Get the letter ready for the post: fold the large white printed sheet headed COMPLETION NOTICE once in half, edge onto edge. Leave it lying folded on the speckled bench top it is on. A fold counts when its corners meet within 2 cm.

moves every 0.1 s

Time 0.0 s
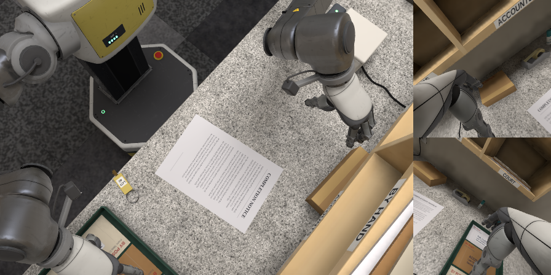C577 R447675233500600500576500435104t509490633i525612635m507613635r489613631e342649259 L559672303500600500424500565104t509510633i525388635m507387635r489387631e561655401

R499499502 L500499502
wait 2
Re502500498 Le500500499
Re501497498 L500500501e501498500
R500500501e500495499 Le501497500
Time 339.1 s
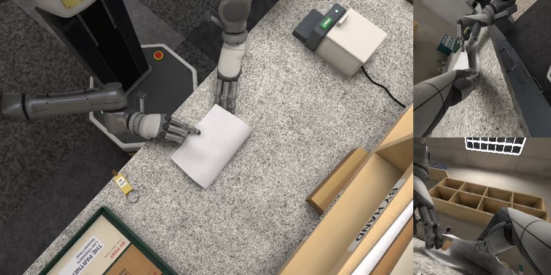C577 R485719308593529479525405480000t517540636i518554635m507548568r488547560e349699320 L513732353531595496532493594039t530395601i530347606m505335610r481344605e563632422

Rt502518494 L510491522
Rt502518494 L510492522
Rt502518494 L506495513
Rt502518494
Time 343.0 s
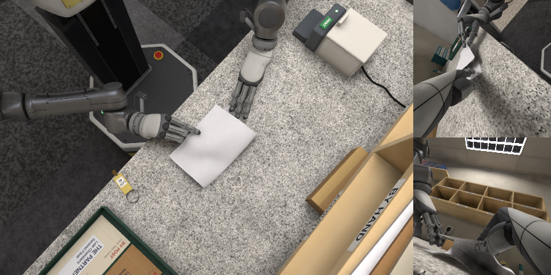C577 R485720308593530479526406480000t517540636i518554635m507548568r488547560e349699320 L528733348529595489554494584039t530395601i529345605m505335610r481344605e565624426

Rt502518494 L494509494
Rt502518494 L496509497
Rt502518494 L498507499
Rt502518494
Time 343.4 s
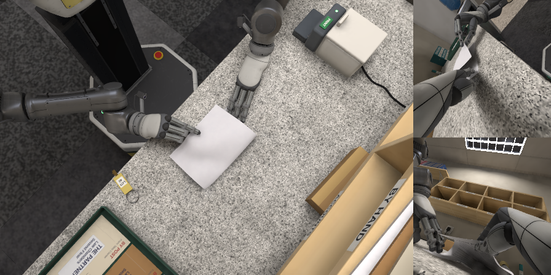C577 R485720308593530479526406480000t517540636i518554635m507548568r488547560e349699320 L527736346529595488554494584040t530395601i528344603m504334610r481344605e564628425

Rt502518494 L497501502501499500500
R499500499t502518494 L493500503501497499500i502502502
R500500498500499499500t502518494 L487500504501494499500
R500500498t502518494 L481501505501492499500i502502503
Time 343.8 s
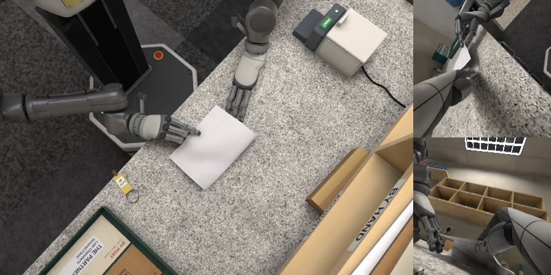C577 R485720308594529480525405480000t517540636i518554635m507548568r488547560e349699319 L523736347529595490548494587040t530395601i528344603m504334610r481344605e564629425

R499499498500498500500t502518494 L477501505501490499500i502502503m501500501e497509485
R499499499t502518494 L474501504501488499500i503503503
R500500499500499500500t502518494 L475501503501489499500
R500500498500499500500t502518494 L479501503501492499500i503503503
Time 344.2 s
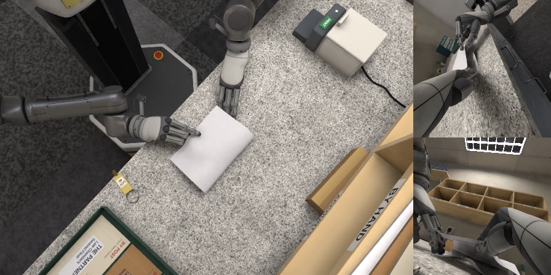C577 R485720307594529482526405480000t517540636i518554635m507548568r488547560e349699317 L514736348530595494534495594040t530395601i528344604m505334610r481344605e562635421

Rt502518494 L487500502501495499500i503503503m501501500
R499500500t502518494 L493500502502498499500
Rt502518494 L497501502502499499500i503503503m500500499
Rt502518494 L499501502
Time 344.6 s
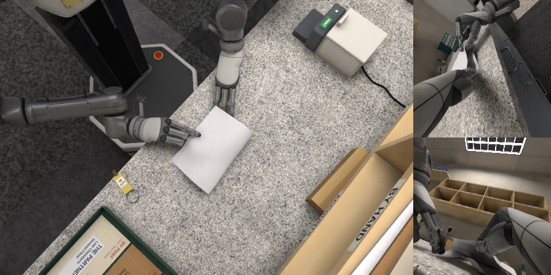C577 R485720307594529482526405480000t517540636i518554635m507548568r488547560e349699316 L511736348530595496530495595040t530395601i528345604m505334610r481344605e562637419

Rt502518494 Li504503504
Rt502518494
Rt502518494
Rt502518494
Rt502518494
Rt502518494
Rt502518494
R499504500t502518494 Li503504504
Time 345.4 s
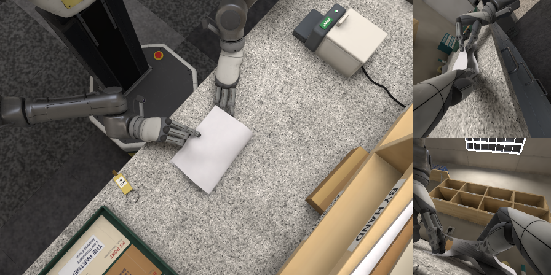C577 R485720307594529482526405480000t517540636i518554635m507548568r488547560e349699316 L511736348530595496530495595040t530395601i529345604m505334610r481344605e562637419

R499509501501500501500t502518494
R499511501502500502500t502518494
R499510501502500502500t502518494
R499509500501500502500t502518494
